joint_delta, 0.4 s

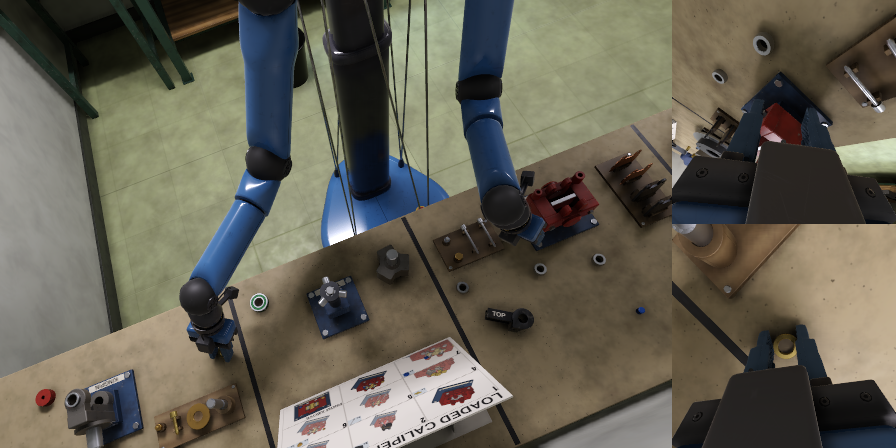R joints 47 20 70 5 -68 -14, 478 -608 16, 32 -21 -93, -55 -83 0, 28. L joints -22 16 90 -28 -110 -45, 514 147 104, 7 45 -89, -84 -46 -30, 45. Torso joints 804. Base. Camera 757 -296 1071, -41 5 -91, 36 93 -11

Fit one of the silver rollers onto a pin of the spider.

R499496527499477503472 L508507482491511466500 B500500500
